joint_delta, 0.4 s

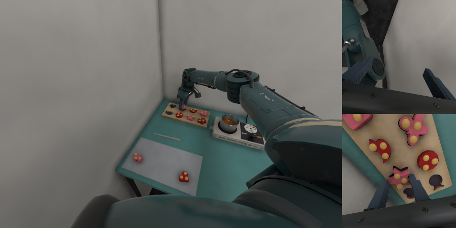R joints 81 34 -103 37 -77 67 -24, 626 -384 847, 12 6 -99, -42 91 0, 44. L joints -54 -2 16 82 -66 19 -155, 42 291 546, 58 -4 -81, 51 79 33, 110. Torso joints 406. Base. Head -27 43. Camera 104 -37 1340, 66 -33 -68, -45 -89 0

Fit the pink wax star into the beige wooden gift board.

R494497501494501496492496 B500500500 E501499
